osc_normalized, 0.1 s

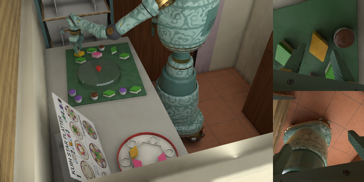R 294 -175 -8, 0 1 -100, 0 -100 -1, 110. L 542 409 53, 0 0 -100, 35 -94 0, 50. Base. Camera -597 1421 1034, 41 -61 -67, -83 -56 0

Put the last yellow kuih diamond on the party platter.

[0.000, 0.000, 0.000, 0.000, 0.000, 0.000, -1.00, -0.002, -0.001, -0.028, 0.000, 0.000, 0.000, 0.10, 0.000, 0.000, 0.000]
